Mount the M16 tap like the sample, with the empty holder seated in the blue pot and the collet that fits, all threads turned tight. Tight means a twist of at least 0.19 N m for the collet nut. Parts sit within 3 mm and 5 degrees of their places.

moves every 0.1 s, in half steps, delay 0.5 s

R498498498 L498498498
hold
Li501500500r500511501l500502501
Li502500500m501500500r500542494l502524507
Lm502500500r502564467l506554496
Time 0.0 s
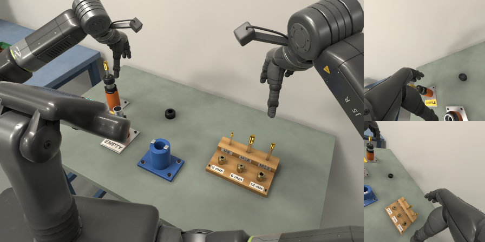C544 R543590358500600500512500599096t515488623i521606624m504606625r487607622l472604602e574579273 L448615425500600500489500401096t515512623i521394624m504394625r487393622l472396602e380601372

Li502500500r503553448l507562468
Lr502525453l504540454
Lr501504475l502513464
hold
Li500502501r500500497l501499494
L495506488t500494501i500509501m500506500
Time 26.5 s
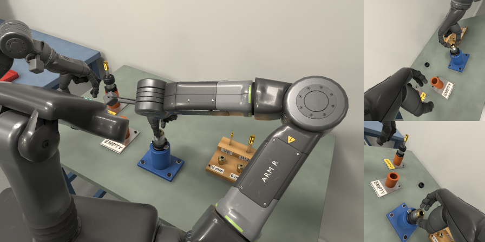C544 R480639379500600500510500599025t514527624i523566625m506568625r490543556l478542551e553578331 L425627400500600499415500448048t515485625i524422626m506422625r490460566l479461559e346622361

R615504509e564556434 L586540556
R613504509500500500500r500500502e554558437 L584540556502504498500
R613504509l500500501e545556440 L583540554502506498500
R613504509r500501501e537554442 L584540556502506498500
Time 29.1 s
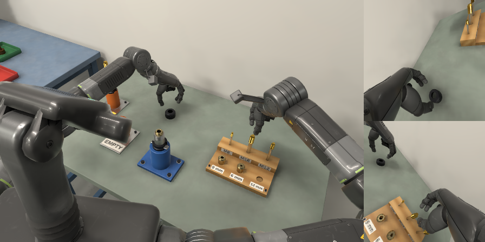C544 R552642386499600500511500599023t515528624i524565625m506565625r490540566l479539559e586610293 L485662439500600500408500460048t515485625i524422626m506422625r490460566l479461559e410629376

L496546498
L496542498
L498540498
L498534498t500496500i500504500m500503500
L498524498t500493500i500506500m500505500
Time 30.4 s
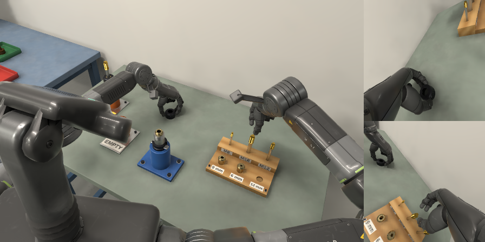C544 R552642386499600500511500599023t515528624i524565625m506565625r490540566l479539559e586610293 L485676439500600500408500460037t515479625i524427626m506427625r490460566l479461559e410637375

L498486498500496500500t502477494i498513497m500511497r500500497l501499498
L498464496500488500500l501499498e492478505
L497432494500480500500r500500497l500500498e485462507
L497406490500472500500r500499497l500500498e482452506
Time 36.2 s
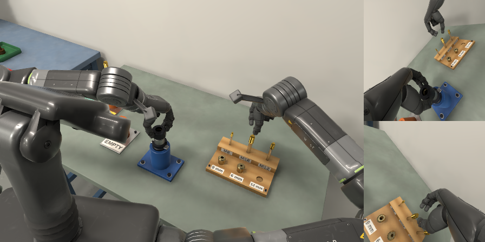C544 R552642386499600500511500599023t515528624i524565625m506565625r490540566l479539559e586610293 L480641379499600500422499438033t515477624i523429625m505429625r489457556l478458551e384604374

L498498498
hold
hold
R498514498 L498498498500498500500t500480495i499510498m501508498
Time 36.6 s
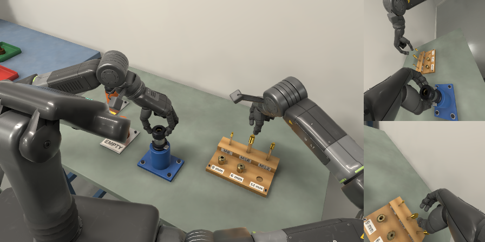C544 R552642386499600500511500599023t515528624i524565625m506565625r490540566l479539559e586610293 L480641379500600500400500506033t515478624i523430625m505429625r489457556l478458551e382616376

R500532498 L498500498500496500500t500491498i500504499m500504499
R500542498 L498498498500498500500t500501500i500499500m499500500
R498540498 L498498498502502500500m499499500
R498536498 Lt500502500i500498500m500498500
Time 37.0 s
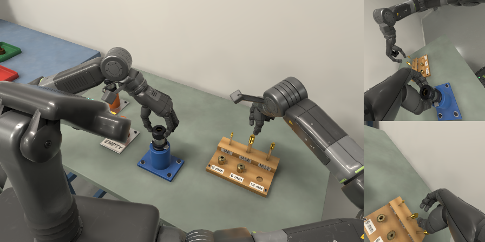C544 R552642386499600500511500599023t515528624i524565625m506565625r490540566l479539559e586610293 L480641379500600500402500521033t515478624i523429625m505429625r489457556l478458551e385620376

R498530498t500503500i500498500m500497500 L498496498500498500500t500502500i500498500m500498500
R498522498t500505500i500495500m500495500 Lt500504500i500495500m500496500r500500501
R498514498 Lt500504500m501496500r500501502l501501504
Rt500505500i500495500m501495500 Lr500502506l500501503
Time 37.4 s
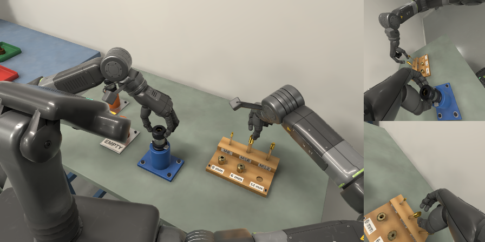C544 R552649386500600500511500599023t515528624i524565625m506565625r490540566l479539559e586612292 L480641379500600500402500520036t514479624i524428626m505428625r489457556l478458551e385620376

Rt500504500i500495500m501495500 Lt501501500r500501504l501502506
Rt500504500i500495500m500495500 Lr501503504
Rt501500500i500495500m500499500 Lr501502504l501501504
R498498498t501505498i499498499m499498498
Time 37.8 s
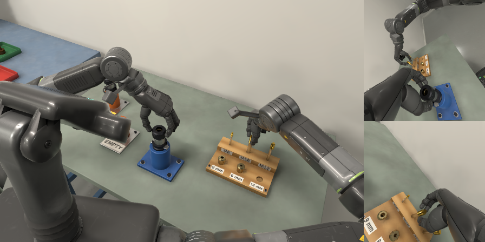C544 R552655386500600500511500599016t515531624i524563625m506562625r490540566l479539559e587613292 L480641379500600500402500519043t514482624i524425626m505425625r490457556l478459551e385620376

Rt501511496i499497498m500495497r500500498l500500498 Lr500500502l500500502
Rt501516495i498496498m500493497r500500497 Lr500499501
Rt501511497m500495498l500500497 Lr499499501
R498492498r500500497 L498494498500498500500
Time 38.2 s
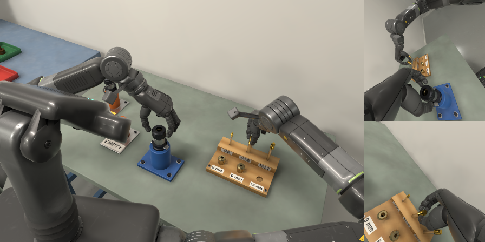C544 R552655386499600500511500599009t515534625i524558626m506558626r490540566l479539559e587613292 L480641379500600500402500519046t515484624i524423626m506423625r490460562l479461557e385620376

R498476498500498500500t500510497m499494498r500500497l501501498 L498474498500490500500r500499501
R498456498500494500500i499494498l501501498 L498450498500480500500
R498432498500490500500r500500497l501501498 L494428499502470500500r500500501
R494414497500488500500t500511496m500494497l500500498 L488420499502462500500
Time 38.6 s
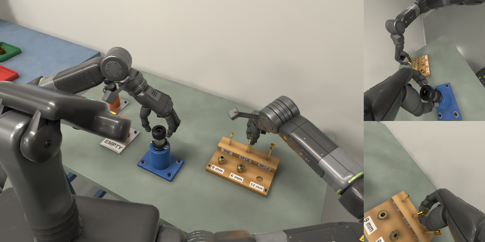C544 R552655386499600500511500599007t515536624i524558625m507558625r490540564l479539558e587613292 L480641379500600500402500519046t515484624i524423626m506423625r491460565l479461560e385620376

R488396497500486500500t501513496i499494498m500493497r500501497l500500498 L474418500500460500500
R476388496500482500500t501514495i499493497m500492496l500500498e490464521 L456426506500460498500
R457390496500482500500l500501498e487462529 L437446510500460498500
R437402494500482498500r499501498 L423466511500460500500
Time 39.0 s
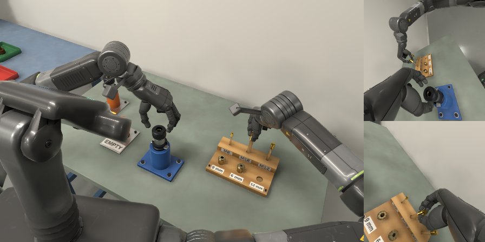C544 R552650386499600500509500600007t515536624i523558625m506557626r490540561l479540555e586613292 L480634379500600500401500510046t515484624i524423626m506423625r490460566l478461560e385617376

R417416490500482498500 L413482512500462500500
R402432487500482500500 L411492512500462500500
R392454486500484500500r500502499l500501499 L413498512500462500500
R388470486500484500500e473458537 L415498512500460502500
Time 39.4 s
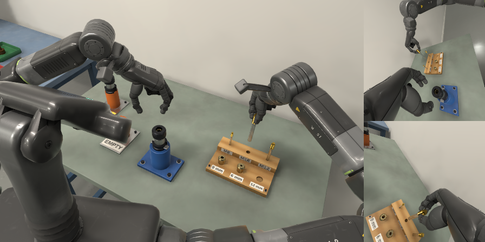C544 R550630386499600500498500600006t515536624i524557625m506557625r491541558l479540553e585606294 L474619380500600500402500483046t515484624i524423626m506423625r490460566l478461560e381606374

R384480485500482500500e470462541 L413498514500460502500
R382486485500482502500e466462543 L415498514500462500500
R382488485500482502500e460458544 L423500511500466500500
R382486487500484500500e456456544 L436498508500472500500
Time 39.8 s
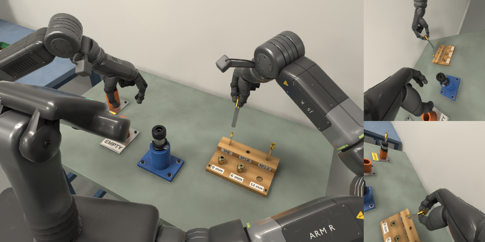C544 R533615384500600500486500599006t515536624i524557625m506557625r490541556l479541551e581597300 L457616383501600500410501457046t515484624i524423626m506423625r490460566l478461560e367603369

R386486487500484500500 L458498504500482502500
R390488486500484502500 L476498502500490502500
R411496488500486502500 L490498501
R435504490500490502500 L498498498500498500500
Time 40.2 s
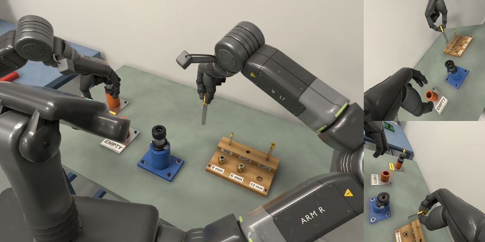C544 R510611381500600500474500597006t515536624i524557625m506557625r490543556l478542551e575588308 L441617386501600500425501434046t515484624i524423626m506423625r490460566l478461560e353604362

R463510493
R486512495
R498510496
R502504498e503508506
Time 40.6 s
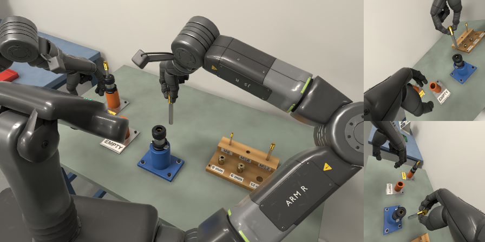C544 R487609379500600500463500593006t515536624i524557625m506557625r490543556l478542551e565579317 L433617387500600500433500426046t515484624i524423626m506423625r490460566l478461560e347604358

L500498498
hold
hold
Rt500514495i498494498
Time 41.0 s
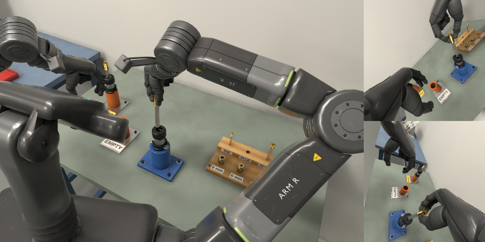C544 R480612378499600500460500592006t515536624i524557625m506557625r490543556l478542551e560576320 L432617387500600500434500425046t515484624i524423626m506423625r490460566l478461560e347604358

hold
hold
hold
hold
hold
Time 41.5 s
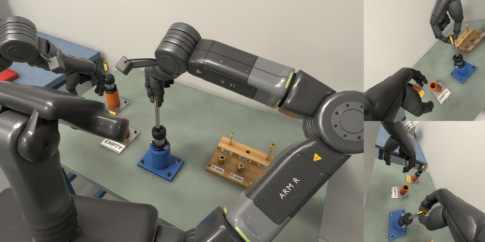C544 R480612378499600500460500592006t515536624i524557625m506557625r490543556l478542551e561577321 L433617387500600500434500425046t515484624i524423626m506423625r490460566l478461560e347604358

R502498496 L502498498
R504498496
hold
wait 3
R498496500504500498500
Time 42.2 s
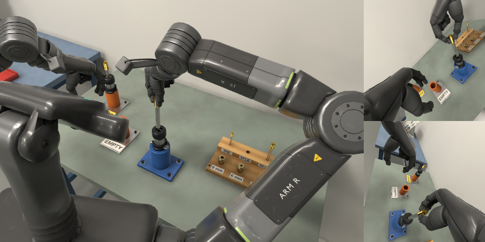C544 R480612378499600500460500592006t515536624i523557625m506557625r490543556l478542551e561577321 L433617387500600500434500425046t515484624i524423626m506423625r490460566l478461560e347604358

R498498500
R496502500504500496500
R498506500
R500508498t499513495
R500510498502500500500
R500510498
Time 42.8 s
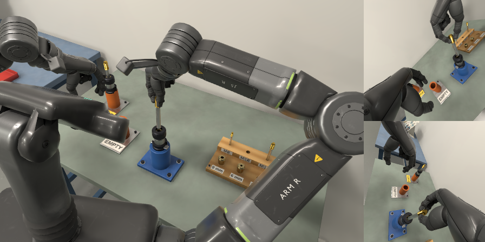C544 R481612378500600500460499592006t515536624i523557625m506557625r490543556l478542551e561577321 L433617387500600500434500425046t515484624i524423626m506423625r490460566l478461560e347604358

R500510498
R500510498
R500510498
R500508496
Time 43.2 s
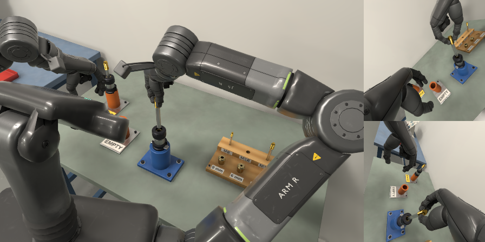C544 R480613378502600502460499592006t515536624i523557625m506557625r490543556l478542551e560577321 L433617387500600500434500425046t515484624i524423626m506423625r490460566l478461560e347604358

R502508496
R502508498
R500510498
R500510498
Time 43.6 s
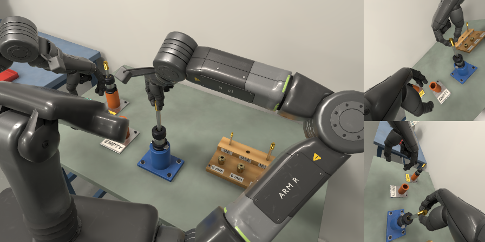C544 R480616379502600503460498592006t514536624i523557625m506557625r490543556l478542551e561577321 L433617387500600500434500425046t515484624i524423626m506423625r490460566l478461560e347604358

R500508498
R500508498
R500508498
R502510498
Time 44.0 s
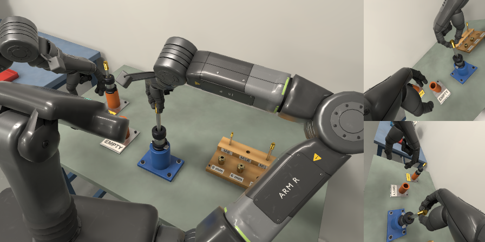C544 R480618378502600503460498592006t514536624i523557625m506557625r490543556l478542551e561578321 L433617387500600500434500425046t515484624i524423626m506423625r490460566l478461560e347604358

R502510498
R500510498
R500508496e503510508
R500508496e503510508
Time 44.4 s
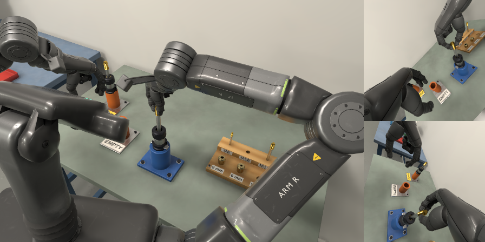C544 R480621378501600503460498592006t514536624i523557625m506557625r490543556l478542551e561578321 L433617387500600500434500425046t515484624i524423626m506423625r490460566l478461560e347604358

R500508498
R500510498
R500510498
R500510498
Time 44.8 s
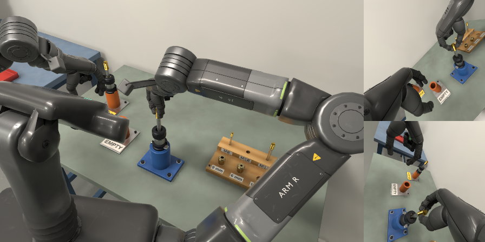C544 R480623379501600503460498592006t514536624i523557625m506557625r490543556l478542551e562579322 L433617387500600500434500425046t515484624i524423626m506423625r490460566l478461560e347604358

R500508498t501513496i499495498m499491496
R500508498
R500508498
hold
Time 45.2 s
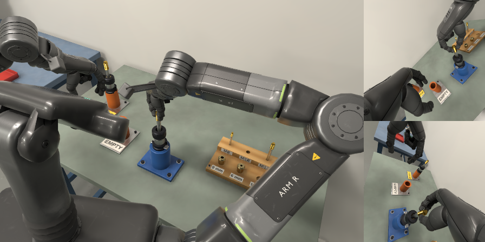C544 R480625378502600503460498592006t514536624i523557625m506557625r490543556l478542551e562580323 L433617387500600500434500425046t515484624i524423626m506423625r490460566l478461560e347604358

hold
Rt501510497i499496499m500494497
R502500498500504500500t500503499i500499500m500498499
R502498498t500499500i500501500m500501500
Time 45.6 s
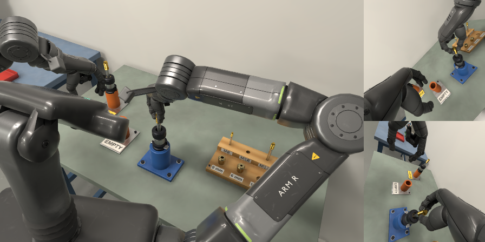C544 R480628378501600503460498592006t514536624i523557625m506557625r490543556l478542551e562581323 L433617387500600500434500425046t515484624i524423626m506423625r490460566l478461560e347604358

R500496498500506500500t500499500i500501500m500501500
R500494498500506500500t500498500i500502500m500502500
R500488498500506500500t500498500i500503500m500502500
R502470498496506502500t500494500i500506500m500507500r500499501l500499501
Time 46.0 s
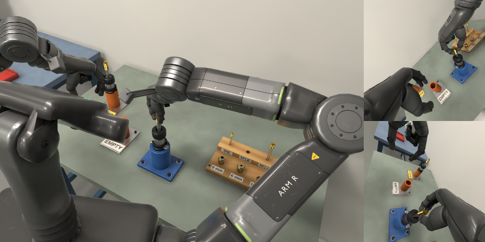C544 R480628378501600503461498592006t514536624i523557625m505557625r490543556l478542551e562581323 L433617387500600500434500425046t515484624i524423626m506423625r490460566l478461560e347604358

R504450498494506505500t501490500i500510500m500511500r500499502
R516432497496508504500i500509500r500498506l500499504
R533426493498510502500m501505500r500499504l501498506e508490475 L504498498500498500500
R567446490500514500500r500497504l501498506e531510463 L524498494500486500500
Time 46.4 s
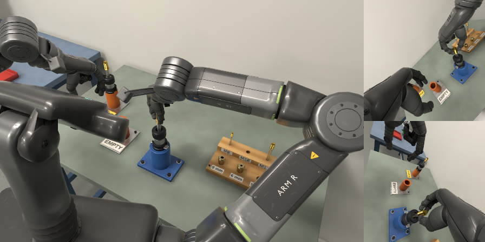C544 R480628379502600503464498593011t514533624i524559625m505560626r490543556l478542551e562580323 L433617387500600500434500425046t515484624i524423626m506423625r490460566l478461560e347604358

R595474487500514498500r500499505l500500503e550528451 L545498490500474500500
R613494485500514500500l500500502e559544444 L563498486500466502500
R615500485500514500500l500500502e557548442 L569496486500462502500
R611502486500514500500e551550443 L569498486500460500500
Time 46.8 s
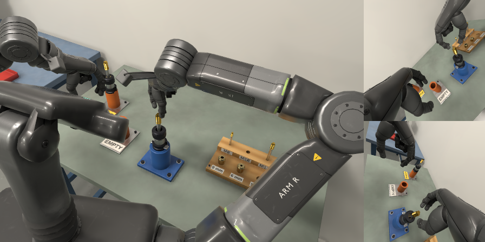C544 R482618378499600500469500595030t515524624i524569625m505570626r490541559l478541553e561577321 L433617387500600500434500425046t515484624i524423626m506423625r490460566l478461560e347604358

R609498486500514498500r500500501e545550446 L567498486500460500500
R607498486500514498500e539552448 L565498486502460500500
R607498486500514498500 L567496486502460500500
R607500486500514500500 L567498486500460500500e592450497
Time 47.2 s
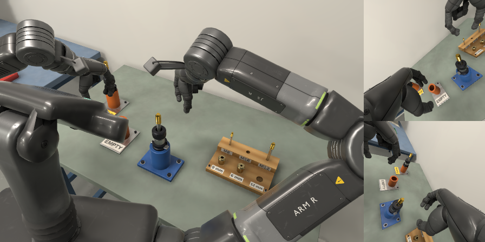C544 R501613376499600500478500598032t515523624i524570625m506570626r490540565l478540558e570582311 L442617385500600500448500414046t515484624i524423626m506423625r490460566l478461560e354599361

R607498486500514498500 L565498486500462500500e589438482
R603498486500514498500 L563500486500462500500e585430468
R595498487500512498500 L563504486500460498500e591442467
R577498489500510500500 L559514486502460498500e592462473
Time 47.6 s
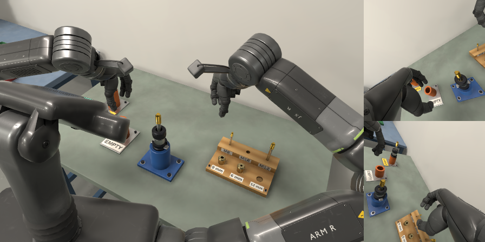C544 R524613374499600500488500599032t515523624i524570625m506570626r490540566l478539559e579592300 L456617383500600500474500403046t515484624i524423626m506423625r490460566l478461560e371590365

R556500493500508500500 L553530489502460500500e588474474
R534498497 L535544493500462500500e577488481
R518496496500502498500 L520556496500462500500e562508494
R506496497 L506564497500460500500e551530511
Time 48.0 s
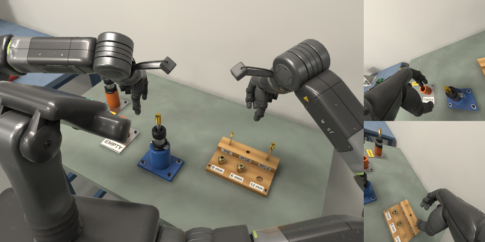C544 R546613371499600500498500600032t515523624i524570625m506570626r490540566l478539559e584602291 L470617380500600499501499400046t515484624i524423626m506423625r490460566l478461560e389578363

L502566498500462500500
L500556496500476500500
L498548496500490500500t500497500i500503500m500503500
L496534496t500495500i500505500m500505500
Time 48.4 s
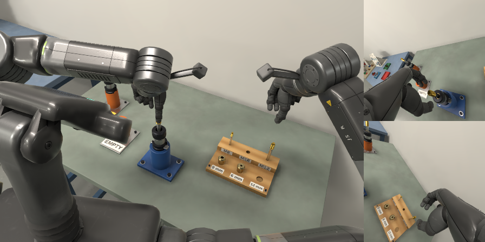C544 R557614370499600500502500600032t515523624i524570625m506570626r490540566l478539559e586607287 L480624379500600500529500404046t515484624i524423626m506423625r490460566l478461560e406572357

L498520498t500495500i500505500
L498508498t500495500i500506500m500505500
Lt500496500i500501500m501500500
Lt500499500i500502500m500501500
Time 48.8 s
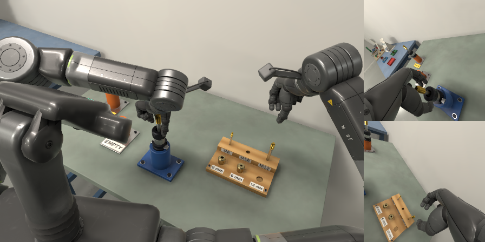C544 R557614370499600500502500600032t515523624i524570625m506570626r490540566l478539559e586607287 L480637379500600500549500413046t515484624i524423626m506423625r490460566l478461560e414578360

Lt500491499i499505499m500504499r500500499l500500499
Lt501483496i499510498m499509497r500500497l501500497
Lt501478494i498513497m500512496
Lr500500497
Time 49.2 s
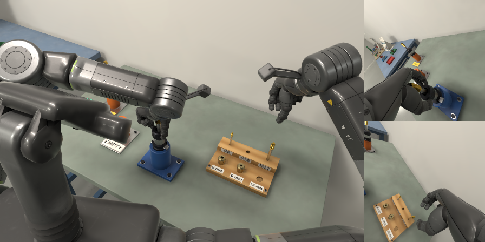C544 R557614370499600500502500600032t515523624i524570625m506570626r490540566l478539559e586607287 L480641379500600500549500413037t515479625i524428626m506427625r490460566l478461560e415580361

R494496497 Lt502478494i498514497m500512497r500500497l501500497
L496498498
R496496498 Lr500500497
L498498498r500500497l500500498
hold
Lr500499497l500500498
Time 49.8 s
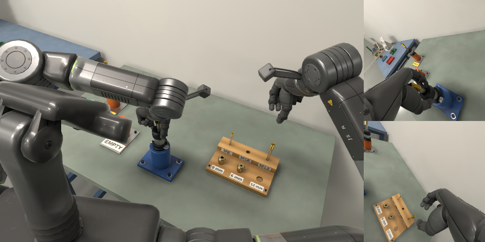C544 R557614370499600500502500600032t515523624i524570625m506570626r490540566l478539559e586607287 L480641379500600500549500413034t515477624i524428626m506428625r490460563l479461557e415580361

L498498498500524498500
L498498498500568498500
L496498498500602498500t501478494r500499499l500499499e412508522
L498498498500616500500
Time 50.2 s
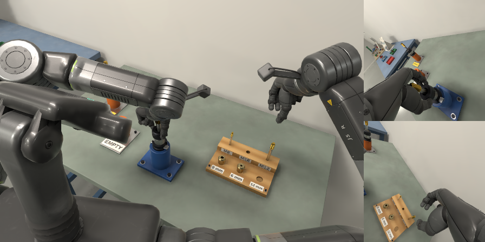C544 R557613370499600500502500600032t515523624i524570625m506570626r490540566l478539559e586607287 L480641379500600500549500413033t516477624i524429626m506429625r490460559l479461554e415580361

L498500498500620500500
L498500498500620498500i499513497r499498499l500499499e396554526
L498498498500616498500
L498498498500610500500
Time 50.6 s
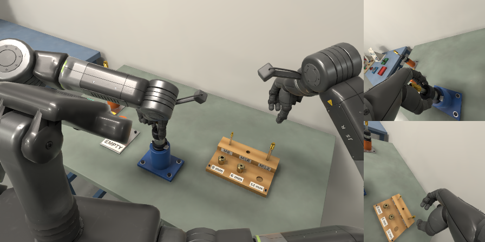C544 R557614370499600500502500600032t515523624i524570625m506570626r490540566l478539559e586607287 L480641379500600500521500402033t516477624i523429626m506429625r490460557l479461552e410581363

L498498498500604500500
L498500498500602498500
L498498498500602498500
L498498498500604500500
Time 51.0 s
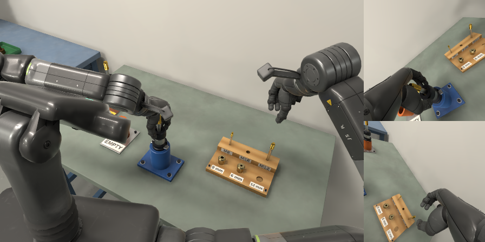C544 R557614370499600500502500600032t515523624i524570625m506570626r490540566l478539559e586607287 L480641379500600500442500418033t516477624i524429626m506429625r490458556l478459551e389588368

L498500498500608500500
L498500496500612500500
L498500496500616500500
L498500496502620500500
